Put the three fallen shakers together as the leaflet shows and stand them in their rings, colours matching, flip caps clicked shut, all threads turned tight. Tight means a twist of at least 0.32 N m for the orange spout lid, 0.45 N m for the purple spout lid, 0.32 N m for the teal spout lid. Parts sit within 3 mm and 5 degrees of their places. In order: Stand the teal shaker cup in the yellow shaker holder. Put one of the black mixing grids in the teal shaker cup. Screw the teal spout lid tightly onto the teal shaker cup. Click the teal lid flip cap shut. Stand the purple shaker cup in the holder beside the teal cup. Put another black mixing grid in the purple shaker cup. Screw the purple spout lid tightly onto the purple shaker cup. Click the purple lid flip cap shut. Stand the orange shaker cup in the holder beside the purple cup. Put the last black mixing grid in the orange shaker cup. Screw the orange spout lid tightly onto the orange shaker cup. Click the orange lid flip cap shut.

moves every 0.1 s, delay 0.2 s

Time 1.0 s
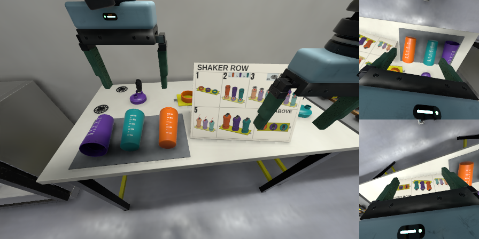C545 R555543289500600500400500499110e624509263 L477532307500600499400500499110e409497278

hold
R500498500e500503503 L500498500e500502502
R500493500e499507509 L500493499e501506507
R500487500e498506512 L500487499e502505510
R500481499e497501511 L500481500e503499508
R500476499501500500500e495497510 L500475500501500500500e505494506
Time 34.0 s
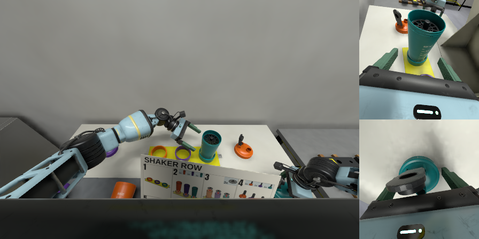C545 R616653288500600499541501591110e647550236 L523625337583547470466500406104e425584299

hold
hold
R500500500500500500468
hold
hold
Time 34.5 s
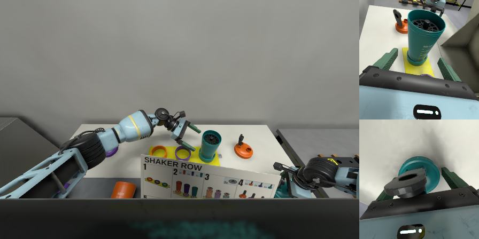C545 R616653288500600500541500591110e647550237 L523625337583547470466500406104e425584299

hold
R500498500
R499487500 L500500500500501500500
R496474502500496500500 L500500499
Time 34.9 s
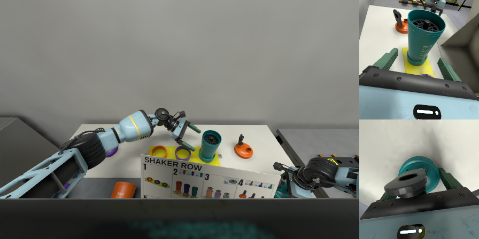C545 R616653288500600500541500591095e647550237 L523625337583547470466500406104e425585299

R485462509500482500500 L500499499
R473455515500468500500
R462455521499457500500
R457457525499449500500
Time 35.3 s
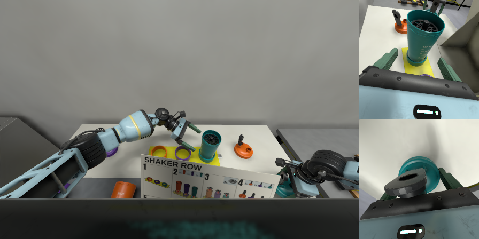C545 R612641291500600500524500597095e647549233 L523624337583547469465500406104e425584299

R455458526500446500500
R455458526500447501500
R454460525499448501500
R453464526500448500500
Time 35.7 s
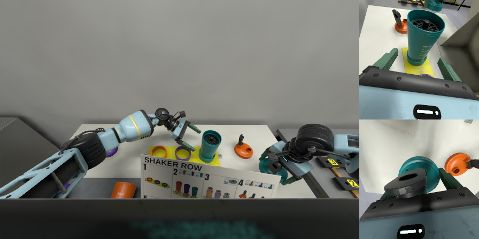C545 R593622301500600500451500587095e646546245 L523625337583547469465500406104e426584299

R451472528500447500500
R448479530500446500500
R445487532500446500500e462488555
R443493532500447501500e457490552
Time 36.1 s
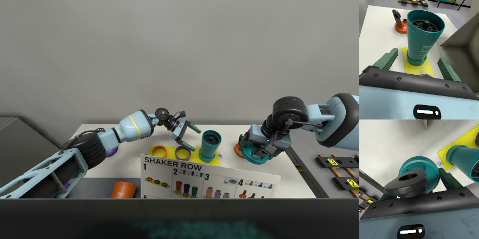C545 R573608312501600500404501526095e637541267 L523624337583547469465500406104e426584299

R444496531500449501500e454494547
R447497529501452500500e454498540
R458497524501461500500e462499528
R471498517501473501500e473500518
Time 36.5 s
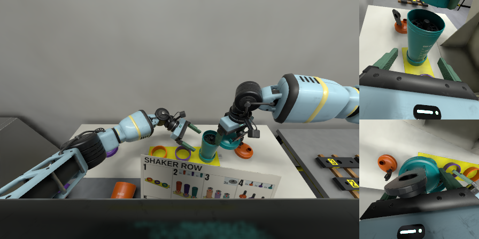C545 R549605325500600499413500451095e619537289 L523625336583547469465500406104e426584299

R486500508500486501500
L501501499500500501500
hold
hold
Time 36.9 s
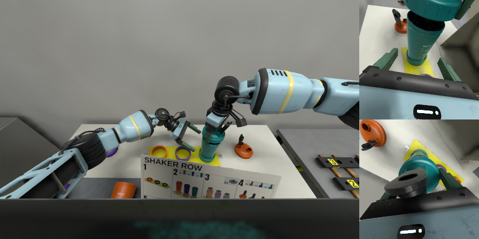C545 R538604332500600500435500424095e606537299 L523625336583547469465500406104e426585299

hold
hold
R500509500
R500518500501500500500
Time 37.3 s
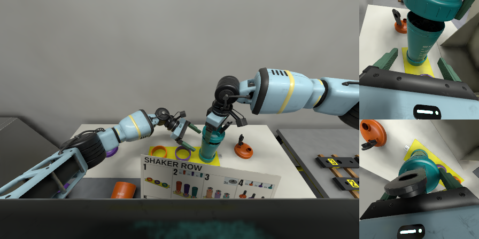C545 R538604332500600500435500424095e606537299 L523624336583547469465500406104e426584299

R500519499
R500513500
R501511500
R500509500
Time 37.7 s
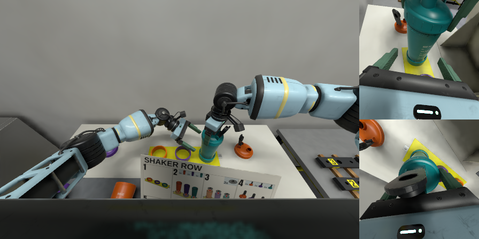C545 R538610331500600501435500424095e606540299 L523624336583547469465500406104e425584299

R500506500
hold
hold
R500506499500503500500 L489500501
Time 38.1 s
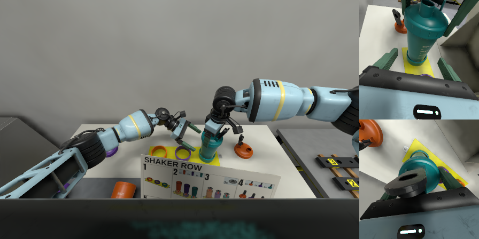C545 R538613332500600501435501424095e606542299 L523624337583547469465500406104e425584299

R500509498500508500500 L475500501
R500509498500519500500 L461501501
R500509499500531500500 L455501501
R500510499500543500500e499503501 L460500502
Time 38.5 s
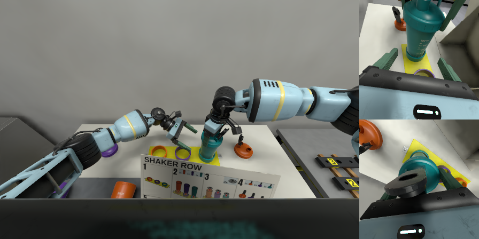C545 R538613332500600501428501430095e606542300 L516625337583547469465500406104e421584298

R500510499500551500500e499502501 L471499502
R501510499500555500500e500504500 L485499501
R501510499499556501500e500505500
R501509499499556501500
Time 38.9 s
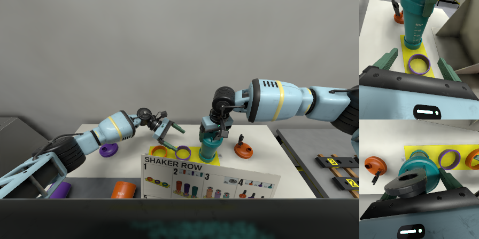C545 R538613332501600501401501488095e606542300 L501625337583547469465500406104e410584295

R500509499500556500500
R500509499500555500500
R500509499499555500500
R501509499500556501500
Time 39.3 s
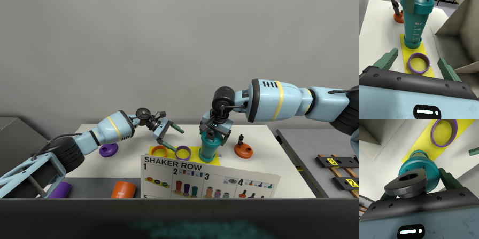C545 R538613332501600501424500565095e606542300 L500625337583547469465500406104e409584294

R501509499500556501500e501503500
R501509499500556501500e500502500
R500509499500556500500e500504500
R501509499500556500500e500505500
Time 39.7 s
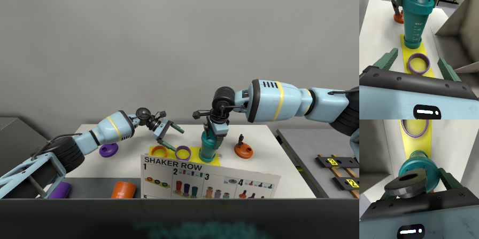C545 R538613332500600500496500600095e606543300 L501625337583547469465500406104e409584294

R501509499500555501500e501505500
R501509499500555501500e501505499
R501509499500556500500e500505500
R501509499500556500500e501505500
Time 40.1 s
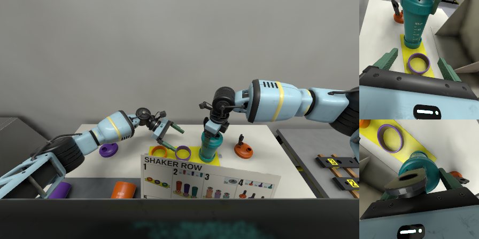C545 R538613332500600501570500571095e606543300 L501625337583547469465500406104e409584294

R501509499500556501500e501505500
R501509499500556501500
R501509499500555500500
R501509499500555500500
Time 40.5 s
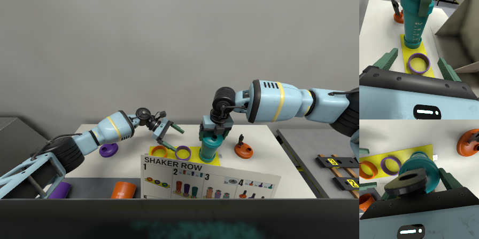C545 R538613332500600501600500497095e606543299 L501624337583547469465500406104e409584294

R501509499500556500500
R501509498500556501500e500503500
R500509498500555501500
R500509499500548500500
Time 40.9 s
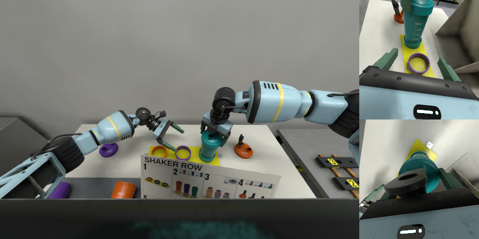C545 R539614332500600501566500425095e606544299 L500624337583547469465500406104e409584294

R500508499500539500500
R500505499500524501500
R500502499500511501500
R500498499500500500500
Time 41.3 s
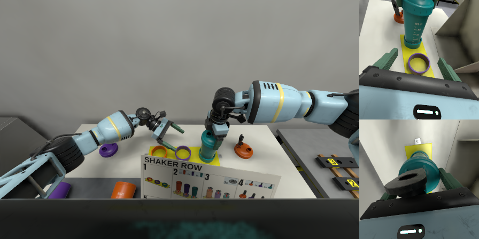C545 R539614332500600501508501400095e606544299 L501624337583547469465500406104e409584294

R500495499500492500500
R500495500500480500500
R500498500499467500500
R500501500499455500500e499497500
